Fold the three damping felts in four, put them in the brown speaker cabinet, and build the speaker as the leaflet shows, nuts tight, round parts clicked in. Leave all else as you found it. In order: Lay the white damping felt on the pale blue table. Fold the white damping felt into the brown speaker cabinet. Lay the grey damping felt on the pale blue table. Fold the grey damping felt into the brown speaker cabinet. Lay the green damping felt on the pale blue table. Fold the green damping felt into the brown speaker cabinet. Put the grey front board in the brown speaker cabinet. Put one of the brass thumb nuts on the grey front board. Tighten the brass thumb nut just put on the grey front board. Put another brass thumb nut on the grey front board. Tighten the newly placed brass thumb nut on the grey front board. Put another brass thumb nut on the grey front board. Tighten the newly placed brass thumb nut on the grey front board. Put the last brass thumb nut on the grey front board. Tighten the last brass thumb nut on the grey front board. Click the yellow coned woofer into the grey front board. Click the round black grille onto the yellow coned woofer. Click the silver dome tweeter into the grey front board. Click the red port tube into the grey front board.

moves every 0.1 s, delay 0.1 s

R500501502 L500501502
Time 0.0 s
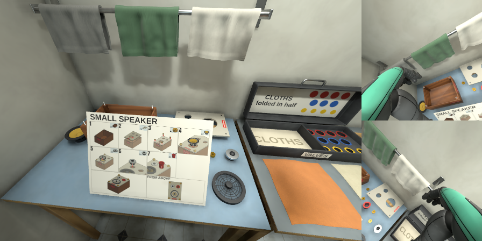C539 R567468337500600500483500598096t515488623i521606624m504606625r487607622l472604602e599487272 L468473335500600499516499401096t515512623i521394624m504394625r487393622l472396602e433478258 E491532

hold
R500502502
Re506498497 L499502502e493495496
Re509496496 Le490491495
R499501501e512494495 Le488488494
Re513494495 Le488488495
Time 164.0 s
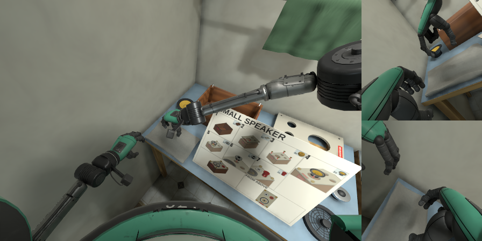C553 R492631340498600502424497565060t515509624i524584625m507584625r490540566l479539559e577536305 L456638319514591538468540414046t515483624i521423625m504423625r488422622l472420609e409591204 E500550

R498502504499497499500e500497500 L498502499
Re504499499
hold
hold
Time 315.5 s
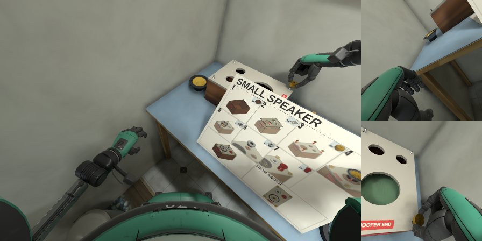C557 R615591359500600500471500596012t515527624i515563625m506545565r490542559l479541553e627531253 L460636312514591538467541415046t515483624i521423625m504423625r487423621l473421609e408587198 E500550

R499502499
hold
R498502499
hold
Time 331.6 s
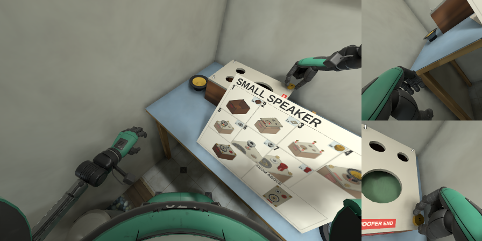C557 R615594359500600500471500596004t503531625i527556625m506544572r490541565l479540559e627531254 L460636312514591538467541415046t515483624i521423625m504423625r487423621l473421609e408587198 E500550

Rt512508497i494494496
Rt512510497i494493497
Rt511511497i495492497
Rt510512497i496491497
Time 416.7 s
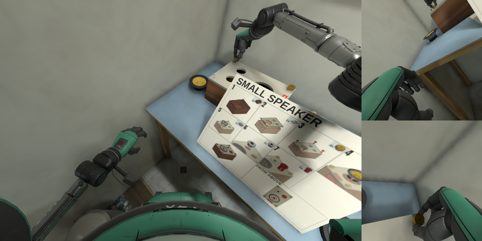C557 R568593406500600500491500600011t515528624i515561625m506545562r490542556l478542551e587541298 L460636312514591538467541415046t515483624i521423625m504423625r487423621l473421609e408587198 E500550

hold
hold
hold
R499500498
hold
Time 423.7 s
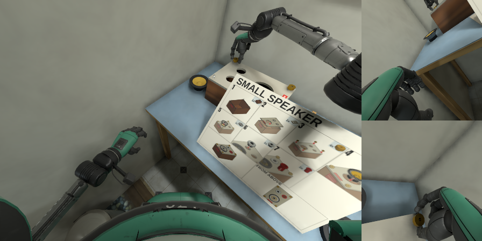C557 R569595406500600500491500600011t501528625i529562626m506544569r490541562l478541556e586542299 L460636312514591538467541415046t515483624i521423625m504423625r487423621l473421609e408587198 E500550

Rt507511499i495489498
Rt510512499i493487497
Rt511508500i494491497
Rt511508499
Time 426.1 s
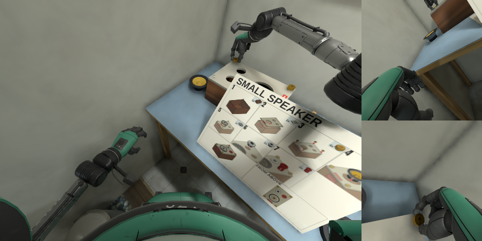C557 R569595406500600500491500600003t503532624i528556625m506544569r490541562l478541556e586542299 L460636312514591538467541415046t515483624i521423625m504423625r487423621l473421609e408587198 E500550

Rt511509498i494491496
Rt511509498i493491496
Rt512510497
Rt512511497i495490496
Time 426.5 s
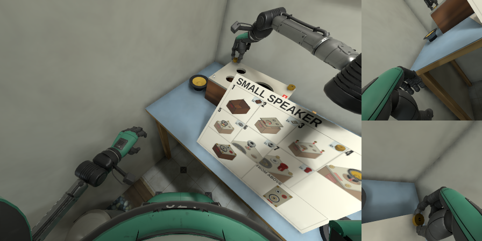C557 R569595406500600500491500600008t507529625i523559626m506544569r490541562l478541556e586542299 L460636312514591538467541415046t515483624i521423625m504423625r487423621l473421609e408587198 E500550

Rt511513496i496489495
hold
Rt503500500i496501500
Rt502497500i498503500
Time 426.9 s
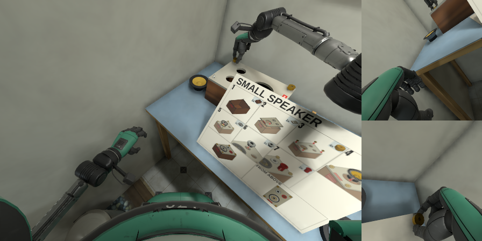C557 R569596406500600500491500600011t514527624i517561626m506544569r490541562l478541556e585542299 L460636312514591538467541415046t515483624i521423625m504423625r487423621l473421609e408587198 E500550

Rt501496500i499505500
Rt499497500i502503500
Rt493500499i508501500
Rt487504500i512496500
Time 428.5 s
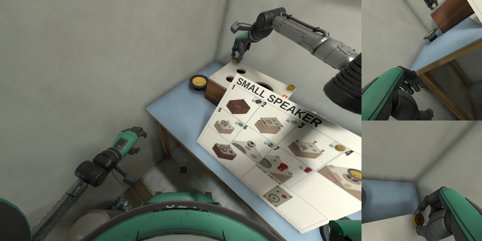C557 R569596406500600500491500600008t507529624i522559626m506544569r490541562l478541556e585542299 L460636312514591538467541415046t515483624i521423625m504423625r487423621l473421609e408587198 E500550

Ri496489496
Rt509514496
Rt503499500i498502500
Rt501496500i500505500
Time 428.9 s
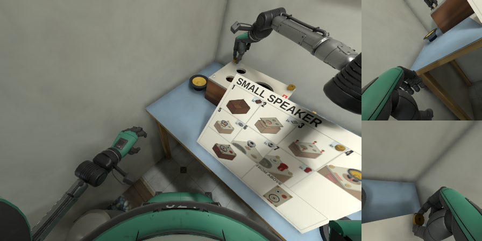C557 R569596406500600500491500600011t515527625i515561626m506544569r490541562l478541556e585542299 L460636312514591538467541415046t515483624i521423625m504423625r487423621l473421609e408587198 E500550

Rt500496500i501505500
Rt495498500i506503500
Rt489502500i511499500
Rt486506500i513494500
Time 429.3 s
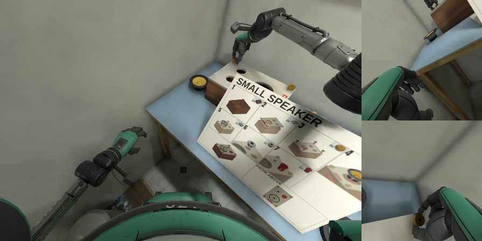C557 R569596406500600500491500600017t512523625i519566626m506544569r490541562l478541556e585542299 L460636312514591538467541415046t515483624i521423625m504423625r487423621l473421609e408587198 E500550

Rt489508500i509492500
Rt497509499i502492499
Rt505511499i496489498
Rt510512498i493488496
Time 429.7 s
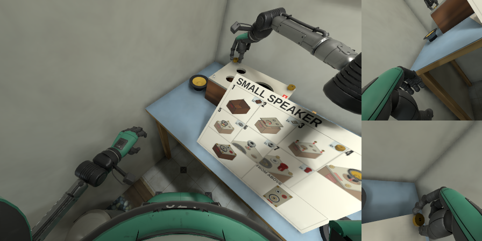C557 R569596406500600500491500600004t500532624i529557625m506544569r490541562l478541556e585542299 L460636312514591538467541415046t515483624i521423625m504423625r487423621l473421609e408587198 E500550

Rt511508499i494491497
Rt511508499
Rt511508499
Rt511509498i495492496
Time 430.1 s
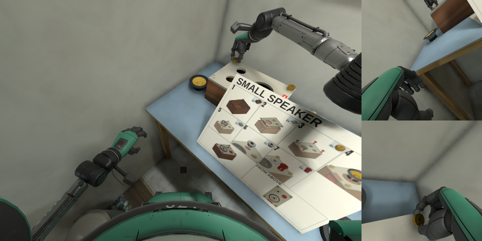C557 R569596406500600500491500600004t503531624i526556626m506544569r490541562l478541556e585542299 L460636312514591538467541415046t515483624i521423625m504423625r487423621l473421609e408587198 E500550

Rt512509498i494491496
Rt513510497i494491496
Ri495490496
Rt512513496i496489496
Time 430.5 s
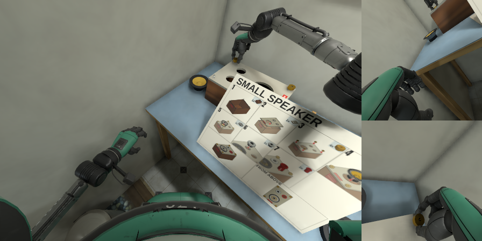C557 R569596406500600500491500600009t508528625i521560626m506544569r490541562l478541556e585542299 L460636312514591538467541415046t515483624i521423625m504423625r487423621l473421609e408587198 E500550

hold
Rt505500499i497501499
Rt503498499i498504499
Rt502497500i499505500
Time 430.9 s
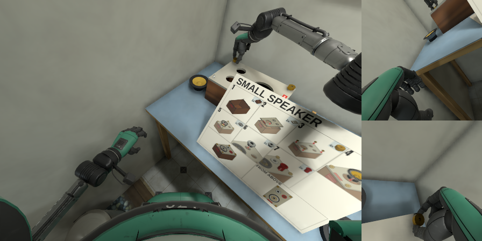C557 R569596406500600500491500600013t514525624i516562626m506544569r490541562l478541556e585542299 L460636312514591538467541415046t515483624i521423625m504423625r487423621l473421609e408587198 E500550

Rt498498500i503503500
Rt491500500i508500500
Rt486505500i512496500
Rt487507500i512493500
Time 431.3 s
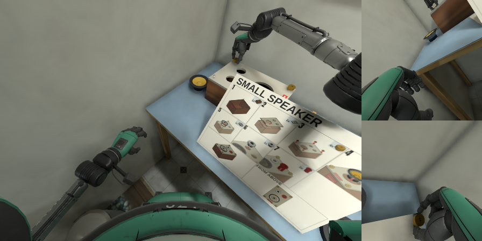C557 R569596406500600500491500600016t509524624i522565626m506544569r490541562l478541556e585542299 L460636312514591538467541415046t515483624i521423625m504423625r487423621l473421609e408587198 E500550

Rt494508500i507493500
Rt503510499i499490498
Rt508512499i493488497
Rt510512498i493488496
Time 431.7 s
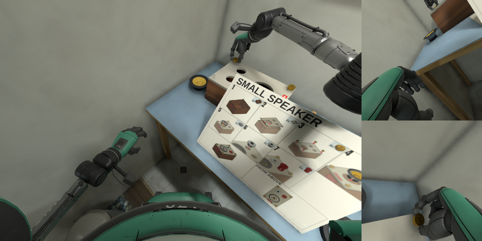C557 R569596406500600500491500600003t501532624i529556625m506544569r490541562l478541556e585542299 L460636312514591538467541415046t515483624i521423625m504423625r487423621l473421609e408587198 E500550

Rt510508499i494491497
Rt511508499i495492497
Rt511508498i494492496
Rt512509498i494492496
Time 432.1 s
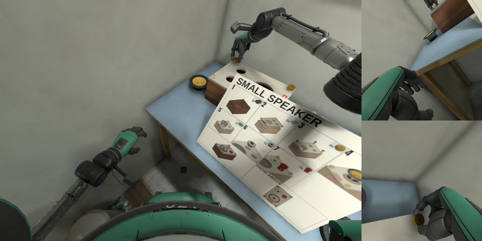C557 R569596406500600500491500600004t503531624i526557626m506544569r490541562l478541556e585542299 L460636312514591538467541415046t515483624i521423625m504423625r487423621l473421609e408587198 E500550

Rt512510497i494491496
Rt513511497i495490496
Ri496489496
Rt511514496i497489496
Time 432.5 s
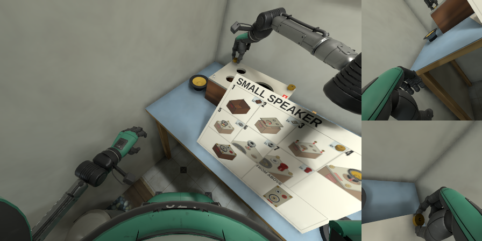C557 R569596406500600500491500600010t509527625i520560626m506544569r490541562l478541556e585542299 L460636312514591538467541415046t515483624i521423625m504423625r487423621l473421609e408587198 E500550

hold
Rt503499500i498503500
Rt501497500i499505500
Rt499497500i501504500
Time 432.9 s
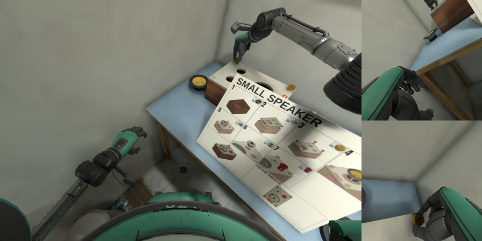C557 R569596406500600500491500600014t514525625i516563626m506544569r490541562l478541556e585542299 L460636312514591538467541415046t515483624i521423625m504423625r487423621l473421609e408587198 E500550

Rt494499500i506502500
Rt489503500i512497500
Rt486507500i513494500
Rt491508499i509493499
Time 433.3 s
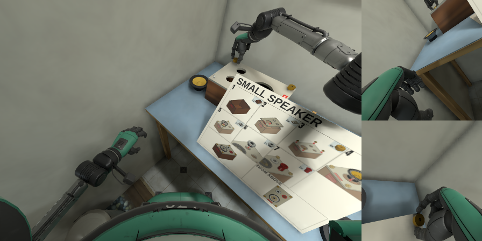C557 R569596406500600500491500600016t508524625i522565626m506544569r490541562l478541556e585542299 L460636312514591538467541415046t515483624i521423625m504423625r487423621l473421609e408587198 E500550

Rt499509499i501492499
Rt507511499i495489498
Rt510512498i493487496
Rt511509499i494490497
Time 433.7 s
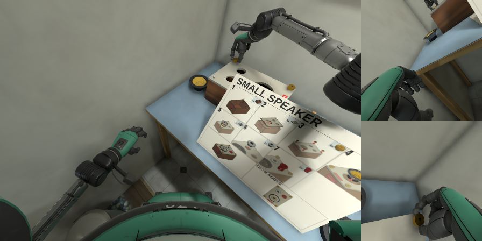C557 R569596406500600500491500600003t501532624i529556626m506544569r490541562l478541556e585542299 L460636312514591538467541415046t515483624i521423625m504423625r487423621l473421609e408587198 E500550

Rt511508499
Rt511509499i494491496
Rt512509498i494491496
Ri494491495
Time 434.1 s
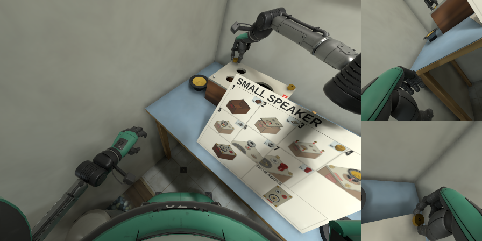C557 R569596406500600500491500600005t504531625i526557626m506544569r490541562l478541556e585542299 L460636312514591538467541415046t515483624i521423625m504423625r487423621l473421609e408587198 E500550

Rt513511497i494490496
Rt513512496i495490495
Ri496489496
R498500498t510514496i498488496
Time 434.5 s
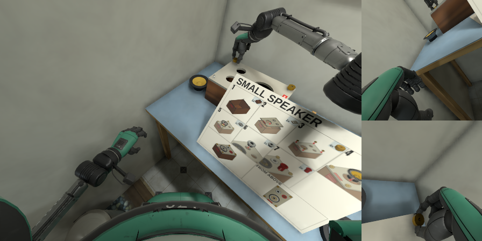C557 R569596406500600500491500600011t510527624i519561626m506544569r490541562l478541556e585542299 L460636312514591538467541415046t515483624i521423625m504423625r487423621l473421609e408587198 E500550

Rt503500500i497501500
Rt501497500i498504500
Rt500496500i500504500
Rt496498500i504502500
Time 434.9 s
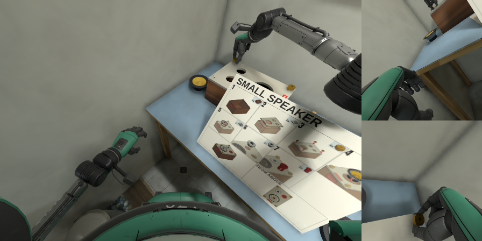C557 R569596406500600500491500600015t514525624i515564626m506544569r490541562l478541556e586542299 L460636312514591538467541415046t515483624i521423625m504423625r487423621l473421609e408587198 E500550

Rt490501500i510499500
Rt486505500i513495500
Rt488507499i511493499
Rt496509499i505492499
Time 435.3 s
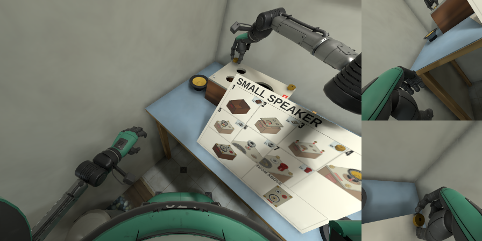C557 R568596406500600500491500600013t502526625i528563626m506544569r490541562l478541556e586542299 L460636312514591538467541415046t515483624i521423625m504423625r487423621l473421609e408587198 E500550

Rt504511499i497490498
Rt509512499i493488497
Rt512508500
hold
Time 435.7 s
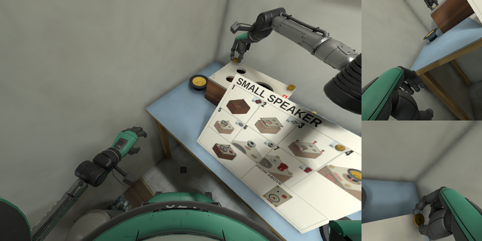C557 R569596406500600500491500600002t501533624i528555625m506544569r490541562l478541556e586542299 L460636312514591538467541415046t515483624i521423625m504423625r487423621l473421609e408587198 E500550

Rt511508499i495492497
Rt511509498i494491496
Rt511509497i493491495
Rt512510497
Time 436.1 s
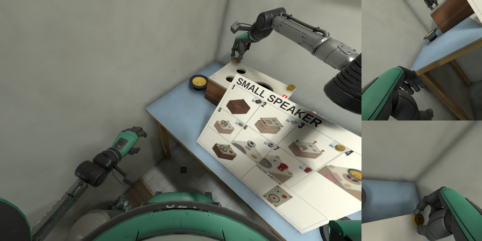C557 R569596406500600500491500600006t505530625i525558626m506544569r490541562l478541556e586542299 L460636312514591538467541415046t515483624i521423625m504423625r487423621l473421609e408587198 E500550

Ri495490496
Rt511513496i496489496
hold
Rt504500500i497501500
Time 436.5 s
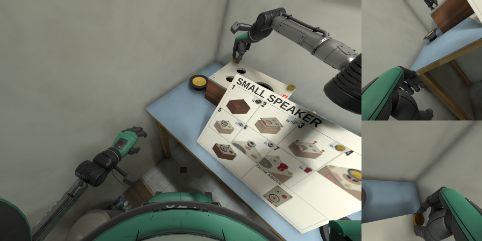C557 R569596406500600500491500600010t513528625i517561626m506544569r490541562l478541556e586542299 L460636312514591538467541415046t515483624i521423625m504423625r487423621l473421609e408587198 E500550

Rt502498500i499503500
Rt501496500i499505500
Rt499497499i502503499
Rt492499500i507501500
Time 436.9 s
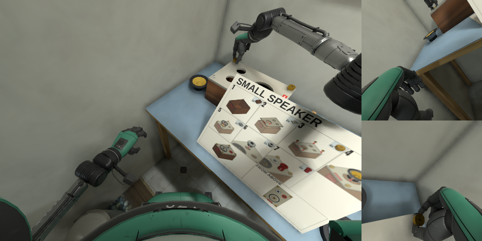C557 R569596406500600500491500600015t515524625i516565626m506544569r490541562l478541556e586542299 L460636312514591538467541415046t515483624i521423625m504423625r487423621l473421609e408587198 E500550

Rt487504500i512497500
Rt487507500i513494500
Rt492508500i507493500
Rt501509500i500491499
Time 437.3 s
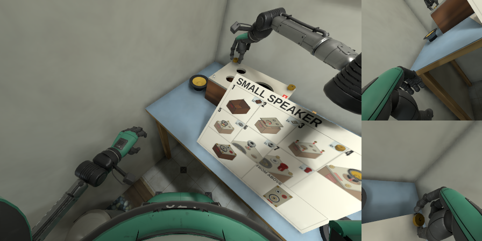C557 R569596406500600500491500600010t501528624i530561626m506544569r490541562l478541556e586542299 L460636312514591538467541415046t515483624i521423625m504423625r487423621l473421609e408587198 E500550

Rt508512499i494488497
Rt510512498i493487496
Rt511508499i495491497
Ri495492497
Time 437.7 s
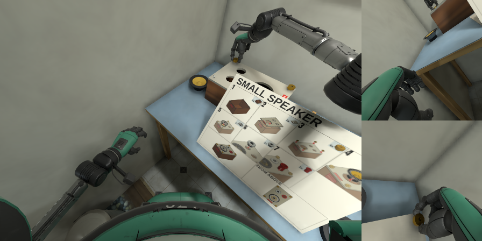C557 R569596406500600500491500600002t502533624i528555625m506544569r490541562l478541556e586542299 L460636312514591538467541415046t515483624i521423625m504423625r487423621l473421609e408587198 E500550

Rt511508498i494492496
Rt512508498i494492496
Rt512509497i494491496
Rt512511497i495490496
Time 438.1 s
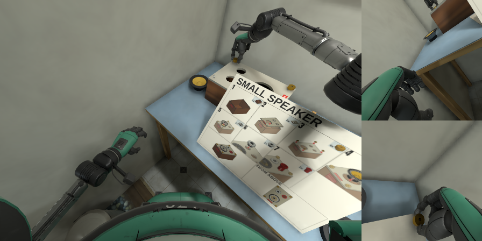C557 R569596406500600500491500600007t506530625i524558626m506544569r490541562l478541556e586542299 L460636312514591538467541415046t515483624i521423625m504423625r487423621l473421609e408587198 E500550

Rt511512496i495490496
Rt510513496i496489496
Rt509514496
Rt503499500i498502500
